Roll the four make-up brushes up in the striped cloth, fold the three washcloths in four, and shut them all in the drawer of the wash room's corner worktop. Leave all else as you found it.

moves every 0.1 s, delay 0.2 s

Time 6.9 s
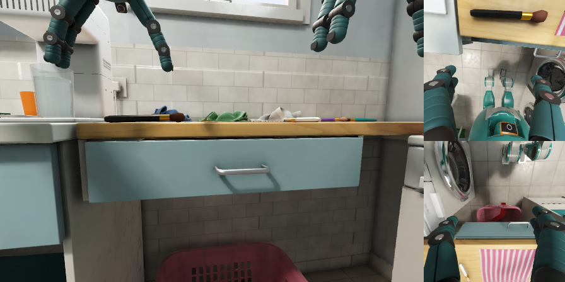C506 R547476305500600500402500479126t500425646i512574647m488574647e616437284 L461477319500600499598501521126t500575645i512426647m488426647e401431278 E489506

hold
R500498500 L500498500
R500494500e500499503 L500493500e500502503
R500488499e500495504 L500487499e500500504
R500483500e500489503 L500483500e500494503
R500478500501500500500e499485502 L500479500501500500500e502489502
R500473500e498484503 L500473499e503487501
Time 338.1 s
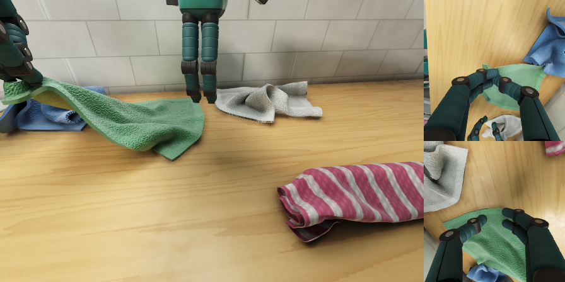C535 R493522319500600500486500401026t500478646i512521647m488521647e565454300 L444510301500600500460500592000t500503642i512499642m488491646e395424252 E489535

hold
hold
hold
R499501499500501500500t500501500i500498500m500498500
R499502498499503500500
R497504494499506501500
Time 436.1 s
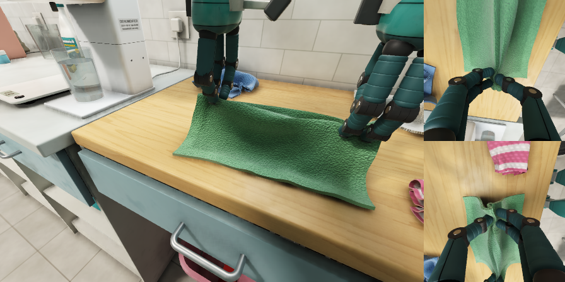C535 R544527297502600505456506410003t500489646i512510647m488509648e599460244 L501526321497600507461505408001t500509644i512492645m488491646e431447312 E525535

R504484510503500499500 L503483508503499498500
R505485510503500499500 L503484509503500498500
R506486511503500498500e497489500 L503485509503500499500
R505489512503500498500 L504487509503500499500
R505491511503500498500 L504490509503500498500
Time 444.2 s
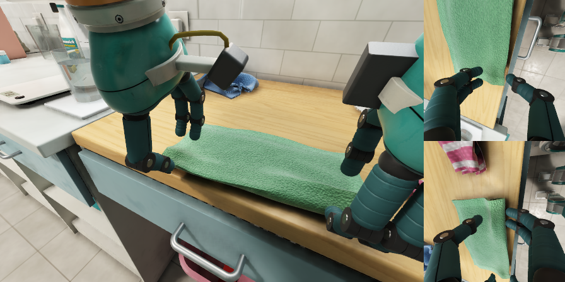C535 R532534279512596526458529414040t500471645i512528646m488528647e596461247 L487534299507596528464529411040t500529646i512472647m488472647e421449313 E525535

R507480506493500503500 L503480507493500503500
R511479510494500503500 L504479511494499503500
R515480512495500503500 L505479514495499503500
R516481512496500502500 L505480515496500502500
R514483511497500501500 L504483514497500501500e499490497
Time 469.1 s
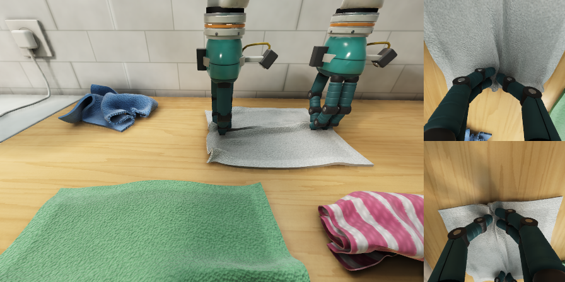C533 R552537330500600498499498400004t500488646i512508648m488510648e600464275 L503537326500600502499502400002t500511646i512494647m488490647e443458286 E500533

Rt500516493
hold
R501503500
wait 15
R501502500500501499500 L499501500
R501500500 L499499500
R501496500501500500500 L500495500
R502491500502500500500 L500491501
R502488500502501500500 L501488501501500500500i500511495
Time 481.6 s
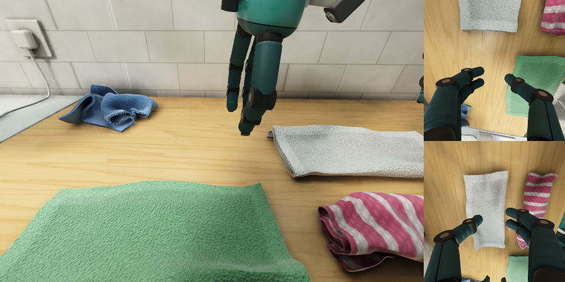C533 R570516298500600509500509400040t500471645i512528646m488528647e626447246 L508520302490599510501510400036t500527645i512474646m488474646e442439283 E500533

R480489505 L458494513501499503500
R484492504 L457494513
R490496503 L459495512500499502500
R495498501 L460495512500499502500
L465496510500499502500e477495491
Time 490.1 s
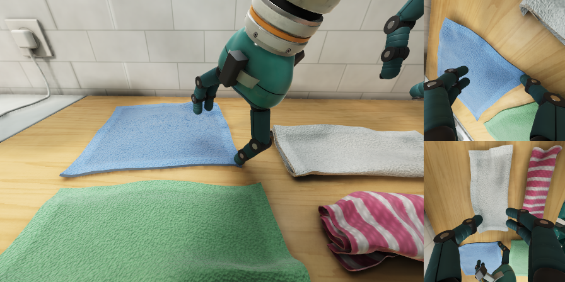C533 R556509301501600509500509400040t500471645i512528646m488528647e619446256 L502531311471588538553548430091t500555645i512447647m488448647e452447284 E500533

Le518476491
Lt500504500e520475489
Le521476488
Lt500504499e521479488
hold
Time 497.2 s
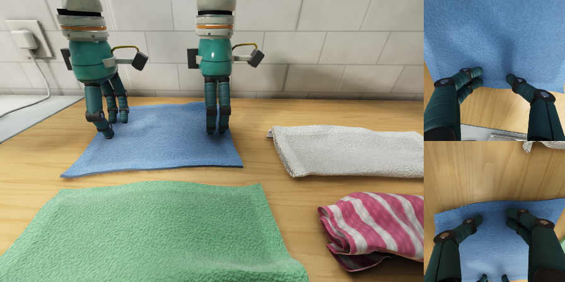C533 R499537330500600498512498401039t500471645i512527646m488528647e558468286 L449538327495600502513502401039t500529645i512472646m488473646e409444277 E500533

Rt500504500i500496500m500495500 L499502501t500496500i500504500m500505500
Rt500504500i500496500m500495500 Li500504500
Rt500504500i500496500m500495500 Lt500496500i500504500m500505500
Rt500504500i500496500m500495500 Li500504500m500505500
Rt500504500i500496500m500495500 Lt500496500i500504500m500505500
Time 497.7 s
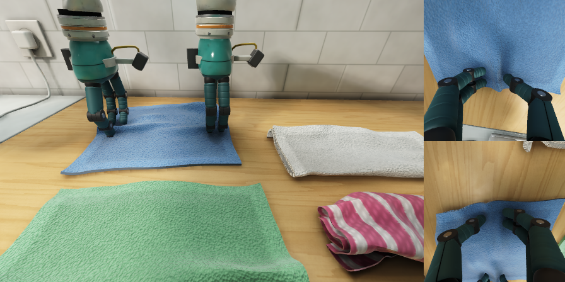C533 R499537330500600498512498401027t500477645i512521646m488521647e558468286 L449538328495600502513502401028t500524645i512478646m488479646e409444278 E500533

Rt500504500i500496500m500495500 Lt500496501i500504501m500505500
Rt500504500i500496500m500495500 Li500504501m500505500
Rt500504500i500496500m500495500 Lt500496500i500504500m500505500
Rt500504500i500496500m500495500 Lt500495500i500505500m500505500
Rt500504500i500496500m500495500 Lt500495500i500505500m500505500
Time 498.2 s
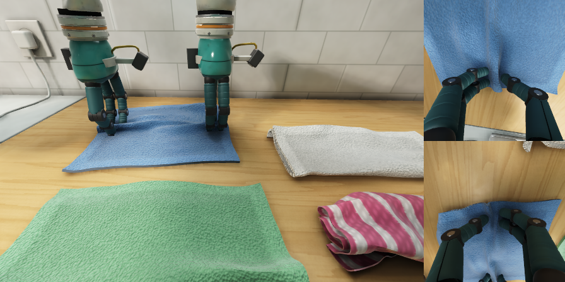C533 R499537330500600498512498401016t500482645i512516646m488515647e558468286 L449538328495600502513502401018t500519646i512483647m488485647e409444278 E500533

Rt500504500i500496500m500495500 Lt500495500i500505500m500505500
Rt500504501i500496501m500495500 Lt500495500i500505500m500506500
Rt500504501i500496501m500494500 Lt500495500i500505500m500506500
Rt500505500i500495500m500494500 Lt500495500i500505500m500507499
Rt500501499i500494499m500493499 Lt500499500i500506500m500508499
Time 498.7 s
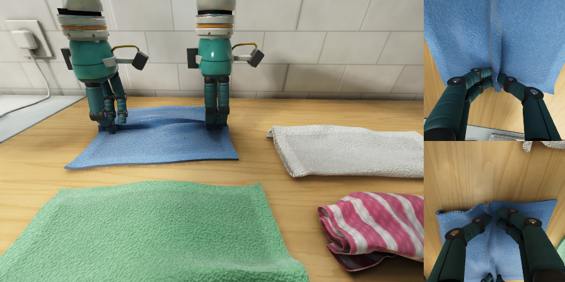C533 R499537330500600498512498401007t500486645i512511646m488510647e558468286 L449538328495600502513502401007t500514646i512489647m488491647e409444278 E500533

Rt500501499i500493499m500494499 Li500507499m500503498
Rm500497499 Li500507499m500503498
Ri500494500 Lt500497499m500505498
Ri500494500 Lt500493497i500506497m500508497
Rt500507497i500496498m500493497 Lt500488495i500509495m500512495
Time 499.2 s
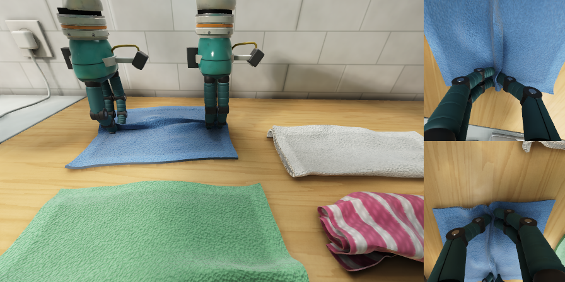C533 R499537330500600498512498401003t500486646i512506647m488506648e558468286 L449537328495600502513503401003t500513646i512493648m488493648e409444278 E500533

Rt500513495i500493496m500489496 Lt500484493i500512494m500514494
Rt500517493i500490494m500486494 Li500511495
hold
hold
hold
R501504500
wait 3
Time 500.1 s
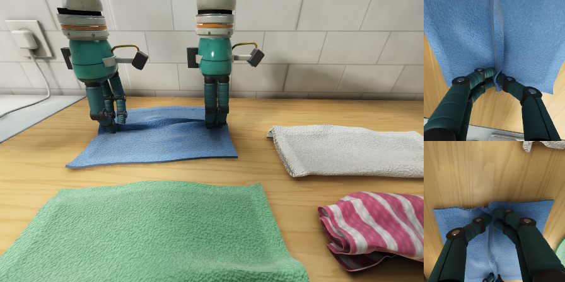C533 R499537330500600498512498401001t500487646i512505647m488505647e558468286 L449538328495600502513503401001t500512646i512494647m488494648e409444277 E500533

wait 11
R501502501t500513494i500492496m500490495
R500500502499500500500t500504497i500502498m500501498
R500498503t500494499i500513500m500513499
R500497503t500490499i500516500m500516499
R500498504t500489501i500515501m500516500
R500500504t500494500i500508500m500509500
R499500503t500498500i500503500m500503500
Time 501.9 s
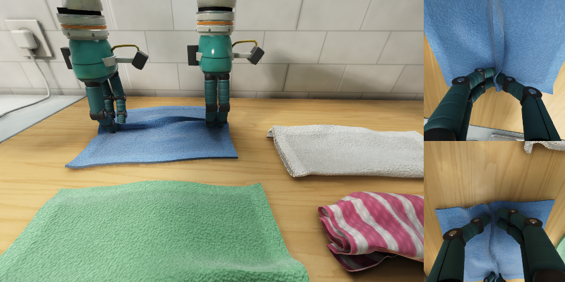C533 R499536331500600498512498401015t500482645i512515646m488514646e557468286 L449537328495600502513503401001t500512646i512494647m488494648e409443277 E500533

R499500503
R499501503
R499501503
R500502503
R500503502
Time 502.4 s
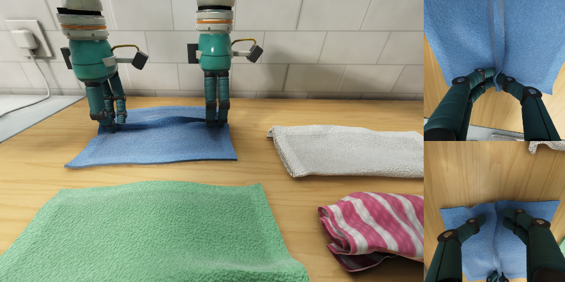C533 R499536333500600498512498401029t500477645i512522646m488522646e555468286 L449537328495600502513503401001t500512646i512494647m488494648e409443277 E500533

R500504501
R500504501
R500504500
R500503500
Ri500499500
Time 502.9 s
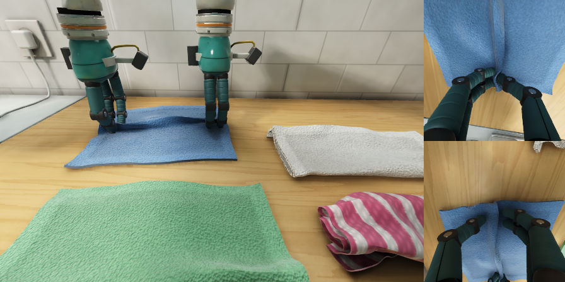C533 R499537334500600498512498401029t500477645i512522646m488522646e554469286 L449537328495600502513503401001t500512646i512494647m488494648e409443277 E500533

Rt500504499i500496499m500497499
Rt500508498i500493499m500494499
Rt500510497i500492498m500493498
R500502500t500506499i500495499m500495499
Rt500502500m500497500
Rt500499501i500500501m500499500
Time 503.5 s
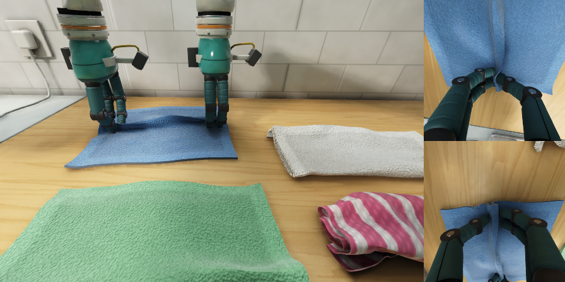C533 R499538334500600498512498401015t500485643i512516645m488517645e554469286 L449538328495600502513503401001t500512646i512494647m488494648e409444277 E500533

Rt500498501m500500501
Rt500501500i500499500m500498500
R500502500t500505499i500495499m500495499
R500502499t500509497i500493498m500492498e500497501
R500502498i500493498e501497501
Rt500507498i500494498m500493498e502499501
R501501499i500495499 Le502498501
R501501499i500495499
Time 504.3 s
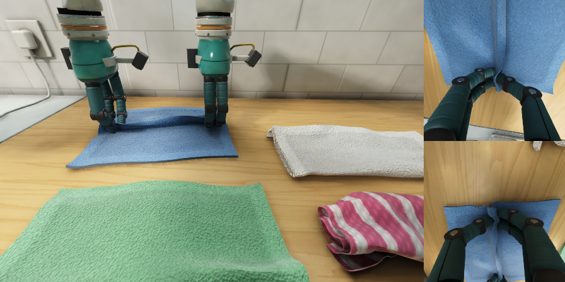C533 R499538333500600498512498401004t500490642i512511644m488512645e554468286 L449537328495600502513503401001t500512646i512494647m488494648e409444277 E500533

R501501499t500506498m500494498
R501501498i500495499
Ri500495498
hold
R500502499t500507498i500495498
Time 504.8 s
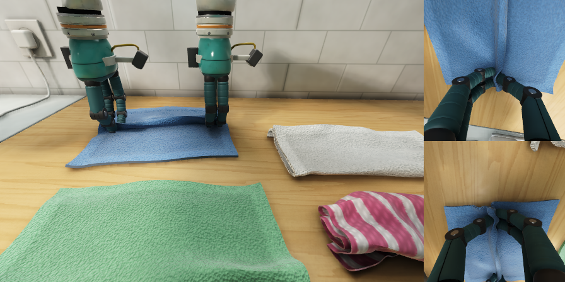C533 R499537332500600498512498401003t500490643i512510645m488511644e556468286 L449537328495600502513503401001t500512646i512494647m488494648e409442278 E500533

hold
Rm500494498
Ri500494498
Rm500493498
Rt500507497
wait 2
R501500500 L499501499
R501497500 L499498500
R501492500501500499500 L500494500500501500500
R500488500502501500500 L500489501
R500486499502501500500 L501485501500501501500
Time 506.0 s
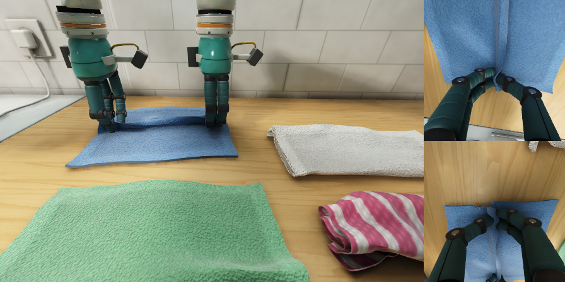C533 R499537332500600498512498401003t500491643i512510645m488511645e556467286 L449537328495600502513502401000t500512646i512494647m488494648e409442277 E500533

R501487499502501500500 L501485501500501501500t500486494
R500487500 L501485502501501501500
R500486501501501500500m500493498 L501486501
R500486500502501500500 L501485501500502500500
R501486500502501500500 L501485502500502500500
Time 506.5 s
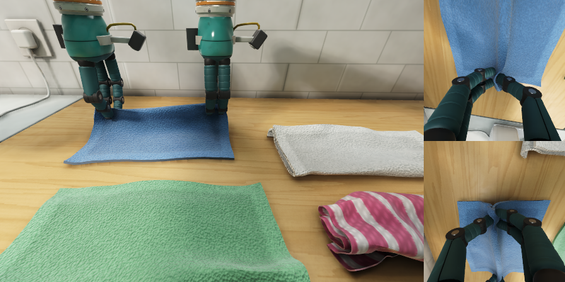C533 R499530332500600501511501401002t500491643i512509645m488511645e559463286 L450529328493600503511504401000t500512646i512494647m488494648e409438276 E500533

R502486500502502500500t500508497 L501484502502501501500
R502485500503502500500 L502483502503502501500
R502484500503502500500i500493498 L502483502503502501500
R502485500503502501500 L502483502502502501500
R502485500503502501500m500492497 L502483503502502501500e502488496
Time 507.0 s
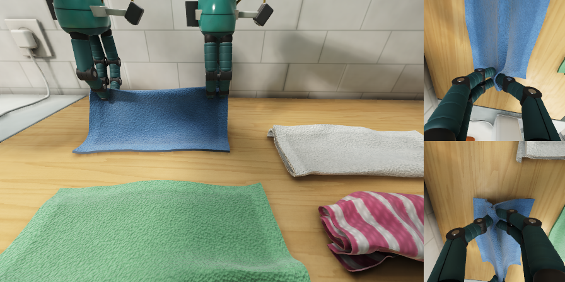C533 R500522332500600505508505400002t500490643i512509645m488510645e561458286 L450521329493600505508506401000t500512646i512494647m488494648e408434274 E500533

R502486501503501500500t500509496e504488499 L502484503503502501500
R502488501503502500500 L502486502503502501500
R502488501503502500500 L501487503503502500500
R502490501503502500500 L502490503503502500500
R502491502503502500500 L502491503503502500500
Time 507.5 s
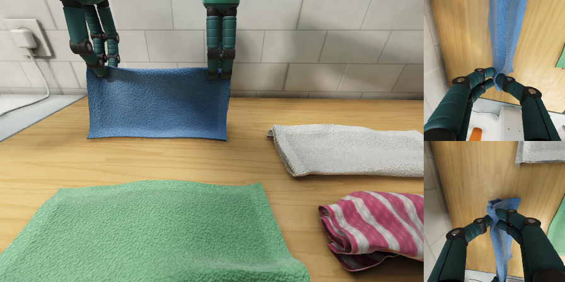C533 R501513333500599512504512401002t500490644i512509645m488510645e565452285 L451511331491599512504512401000t500511646i512494647m488494648e409428272 E500533

R502492502503501500500 L502492503503502500500
R502494502503501500500 L502493504503502501500
R501496502 L501495503502502501500
R500498501501501500500 L501498502501501500500
R500499501
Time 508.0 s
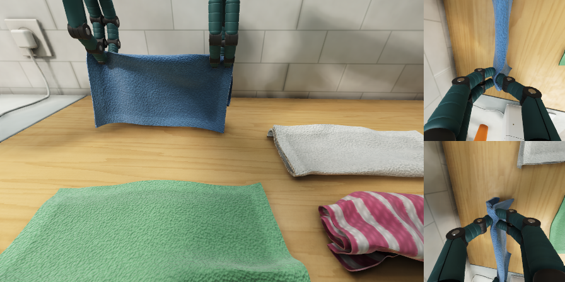C533 R502508334500598518502518402002t500490644i512509645m488510645e567450285 L452506333491598518500518402000t500511646i512494647m488494648e408426271 E500533

L500500500
hold
hold
hold
hold
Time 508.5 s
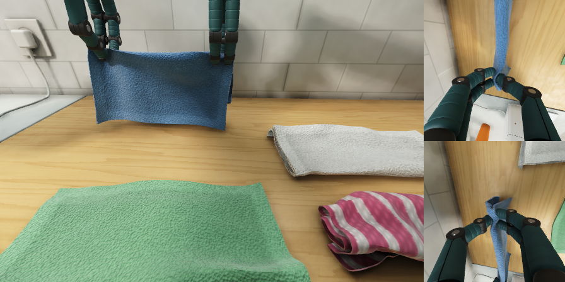C533 R502508334500598519501519402002t500490644i512509645m488510645e567449285 L452505333491598519499519402000t500511646i512494647m488494648e408425271 E500533

R500501499
hold
hold
hold
hold
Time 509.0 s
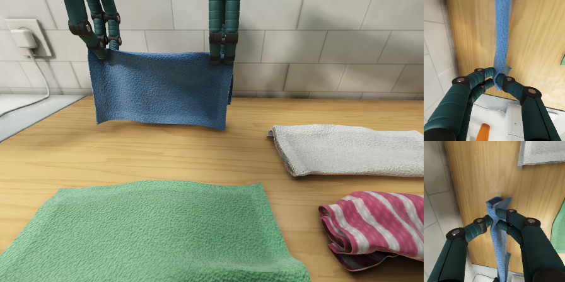C533 R502508334500598519501519402002t500490644i512509645m488510645e567449285 L453505333491598519499519402000t500511646i512494647m488494648e408425271 E500533

hold
hold
hold
hold
hold
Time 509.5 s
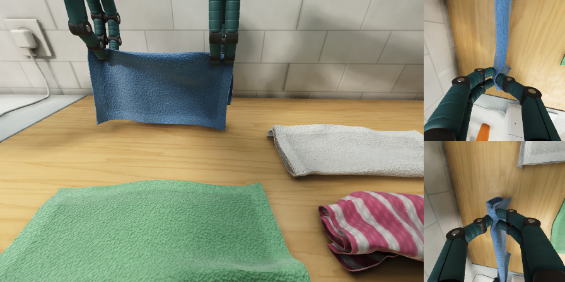C533 R502508334500598519501519402002t500490644i512509645m488510645e567449285 L452505333491598519499519402000t500511646i512494647m488494648e408425271 E500533

hold
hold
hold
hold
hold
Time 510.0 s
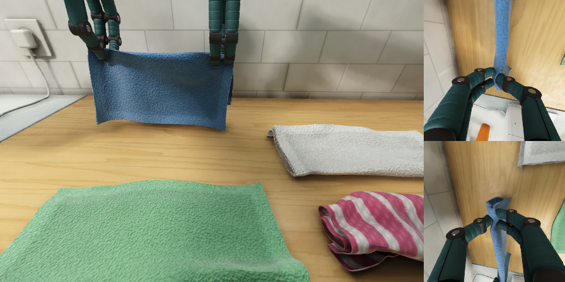C533 R502508334500598519501519402002t500490644i512509645m488510645e567449285 L452505333491598519499519402000t500511646i512494647m488494648e408425271 E500533

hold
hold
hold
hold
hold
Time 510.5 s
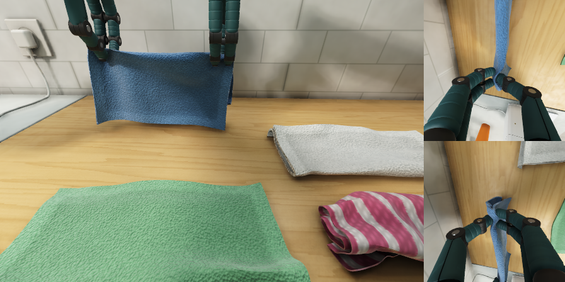C533 R502508334500598519501519402002t500490644i512509645m488510645e567449285 L452505333491598519499519402000t500511646i512494647m488494648e408425271 E500533

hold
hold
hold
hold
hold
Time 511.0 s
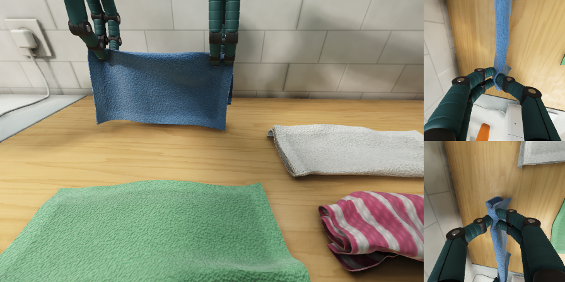C533 R502508334500598519501519402002t500490644i512509645m488510645e567449285 L452505333491598519499519402000t500511646i512494647m488494648e408425271 E500533

R500501499501500500500 L500501498501500500500
R500501497 L500501496
R500502494501500500500 L500502494501500500500
R500503491502500501500 L500504491
R500505489 L500506489502500500500
R500506487502500500500 L500506488
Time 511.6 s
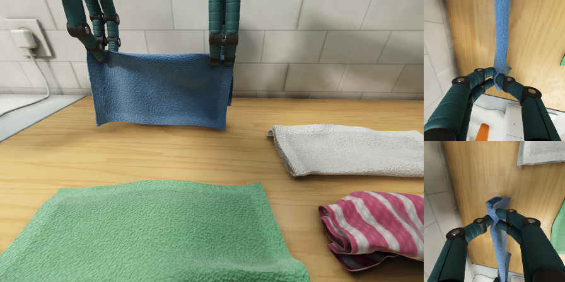C533 R502508332500598520501520402002t500490644i512509645m488510645e568449285 L453506332491598520499520402000t500511646i512494647m488494648e408425270 E500533

R500506488 L500507487502500500500
R500507488502500500500 L500508487502500500500
R500508487502500500500 L500508488502501500500
R500509487502500500500 L500509488502501500500
R500510487e504499499 L500510487
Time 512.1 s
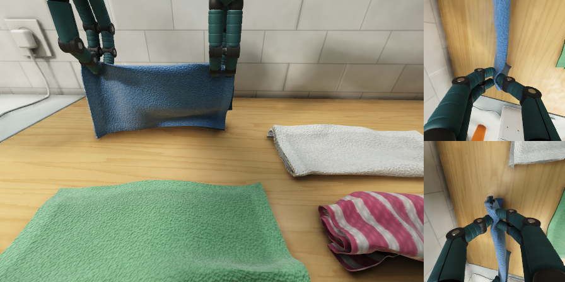C533 R502512326500597523501523403002t500490644i512509645m488510645e572450284 L453509325491597523499523403000t500511646i512494647m488494648e404424268 E500533

R500511487502500500500e503500499 L499511486501500500500
R499511487 L500512486502500500500
R500512487501500500500 L500513487502500500500
R500513487502500500500 L500514487502500500500e499500500
R500513486502500500500 L500514487
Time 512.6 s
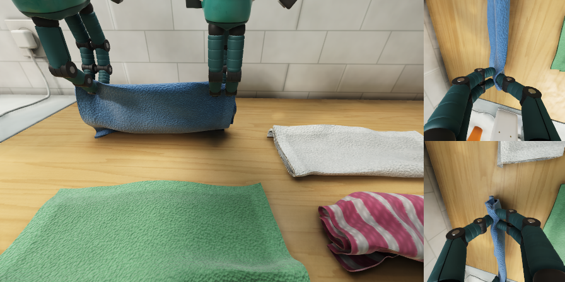C533 R502517319500596527501527404002t500490644i512509645m488510645e575451284 L452514319491596527498526404000t500511646i512494647m488494648e402424266 E500533

R500513486502500500500 L500514486501500500500
R500512487502500500500 L500513486502500500500
R500513487 L500514486
R500512487501500500500 L500513486501500500500
R500511487502500500500 L500513486501500500500
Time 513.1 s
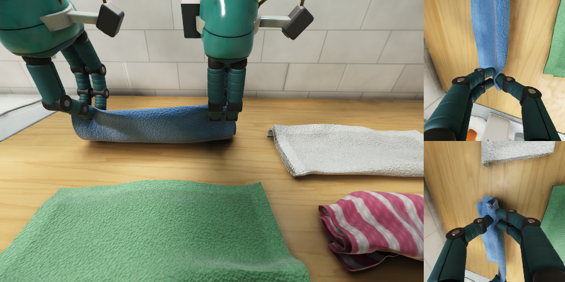C533 R502524311500595530501530405002t500490644i512509645m488510645e576454284 L453523311491595530498530405000t500511646i512494647m488494648e401425267 E500533

R500511486 L500513486501500500500
R499511486501500500500 L500513486501500500500
R499511487 L500513486501500500500
R500511487501500500500 L500513486
R500510488 L500511488501501500500e502505503
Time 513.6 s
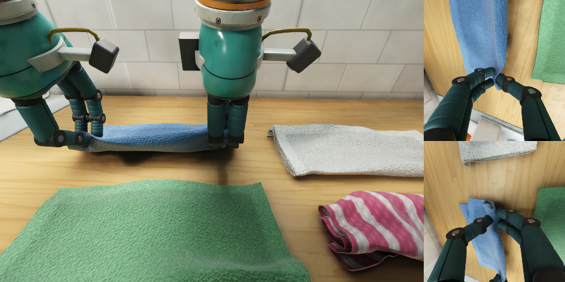C533 R502530304500595533501533405002t500490644i512508645m488510645e576458284 L453530303491594532498532405000t500511646i512494647m488494648e401429268 E500533

R500507492501500500500 L500508491
R500504495 L500505494
hold
hold
hold
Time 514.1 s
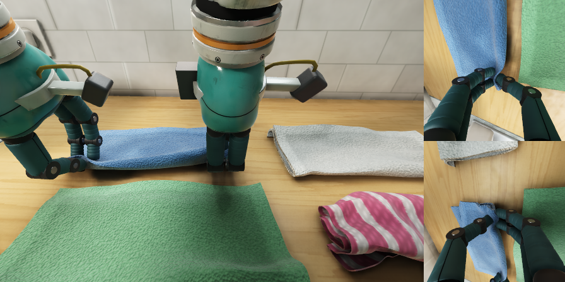C533 R502535299500594534501534406002t500490644i512508645m488510645e575461284 L453535298492594534497534406000t500511646i512494647m488494648e401432270 E500533

hold
hold
L500499500
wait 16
R500499499499500500500t500508497i500495498m500494498 L501499499499500500500t500488494i500510495m500512494
R500499499497500500500t500498500i500504500m500503500 L501499499498499500500t500500498i500498498m500499498
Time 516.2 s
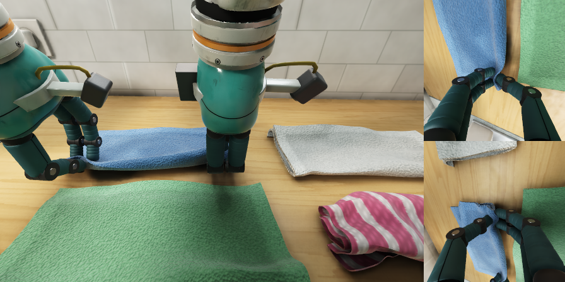C533 R502535298500594534501534406002t500490644i512508645m488510645e575461284 L453535297492594534497534406000t500511646i512494647m488494648e401432270 E500533

R500498499497500500500t500485501i500516501m500515501 L500499500497499500500t500515500i500481500m500482499
R500499499497500500500t500479501i500521501m500520501 L500499499497500500500t500523501i500474500m500479499
R500499500496500500500t500481501i500518501 L500498499497500500500t500522500i500477500m500475499
R500499499496500500500t500490500 L500498500497500500500t500512500m500485500
R500498499497500500500t500497500i500504500 L500498500497500500500t500504500i500495500
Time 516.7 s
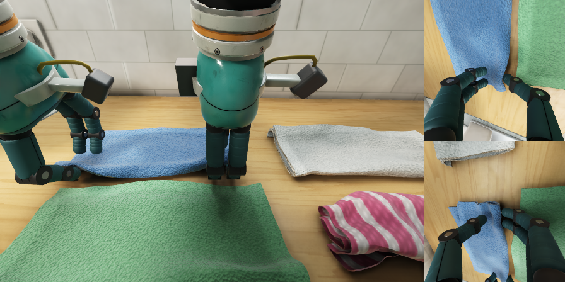C533 R502534298500596529501529404033t500474645i512524646m488525647e575460284 L453534296491595529498529404034t500527646i512475647m488478647e401431269 E500533

R500498499497500500500 L500499499497500500500m500498500
R500498500496500500500 L500499499497499500500
R500499499496500500500 L500498499497499500500
R501498499 L500497500497500500500
R501497500499500500500 L500496500
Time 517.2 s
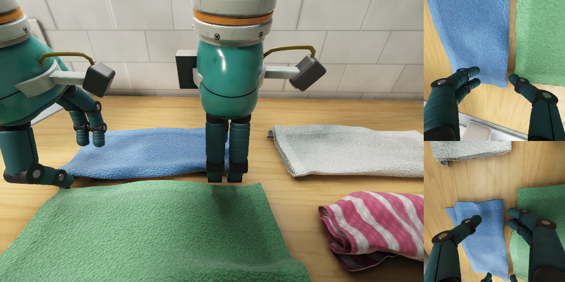C533 R502534297500597522501522403045t500469645i512531647m488531647e576460284 L453534296491597524499524403051t500535646i512467647m488467647e401430269 E500533

R500492500497500500500 L500492500498500500500
R500487500496500500500 L500487500496499500500
R500483500495500500500 L500482501494499500500
R501481500494500500500 L500479501494500500500
R506481502494500500500 L502478504496500500500e501489494
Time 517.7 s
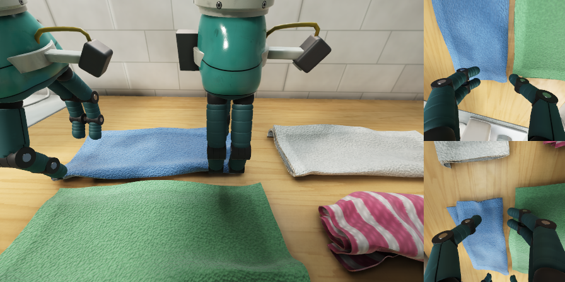C533 R503530297500598518501518402045t500469645i512531647m488531647e576458284 L453530296491598519499519402051t500535646i512467647m488467647e401428267 E500533

R512481503496500500500 L504478507497500500500e503489495
R519482505498500500500 L507479511499500500500e504490497
R524484507 L507480513
R527486508e523489491 L507483513501500500500
R527485508 L505485512502500500500
